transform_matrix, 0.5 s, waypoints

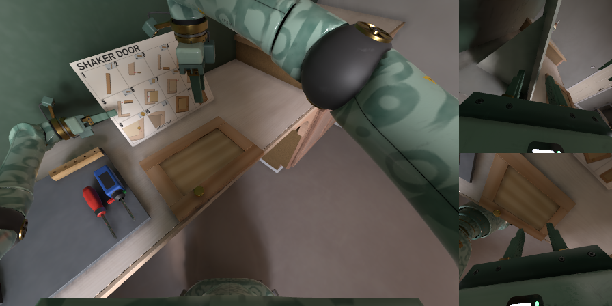R 572 77 1017, -1 0 -100, 100 1 -1, 45. L 650 407 882, 66 -74 -12, -61 -62 49, 44. Base. Head 0 53. Camera 180 0 1273, 60 0 -80, 0 -100 0
right matrix: -0.008 1.000 -0.006 0.572 1.000 0.008 0.004 0.077 0.004 -0.006 -1.000 1.017; gripper: 0.045
left matrix: 0.438 -0.608 0.662 0.650 0.253 -0.623 -0.740 0.407 0.863 0.492 -0.119 0.882; gripper: 0.044
base: 0.000 0.000 0.000
head: 0.000 0.922

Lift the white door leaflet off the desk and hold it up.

left matrix: 0.437 -0.608 0.663 0.649 0.254 -0.624 -0.739 0.407 0.863 0.491 -0.119 0.882; gripper: 0.000
